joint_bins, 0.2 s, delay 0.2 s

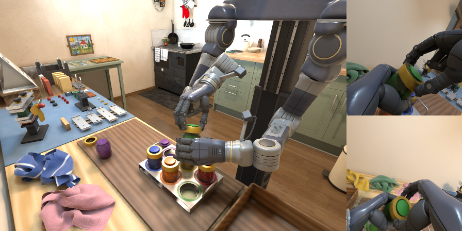R joints 7 25 -64 120 -21 -94 70, 434 25 237, 34 29 -89, 93 -21 29, 52, tips 15 12 124, 24 79 126, 6 79 126, -10 43 56, -22 42 51. L joints 80 -14 -67 99 68 -67 -22, 451 9 175, 5 -92 -39, -95 8 -31, 16, tips 15 -29 122, 21 -64 124, 5 -56 121, -12 -64 120, -28 -85 110. Torso joints 640. Base. Camera 757 375 524, -52 -72 -47, -81 59 0

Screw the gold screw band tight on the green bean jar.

129 129 129 128 132 128 126 177 127 122 128 128 133 128 128 133 128 128 126 131 128 127 129 128 128 128 128 128 128 128 4 128 128 128 128 128 128 128 128 128 128 128 128 128 128 128 128 128 128 128
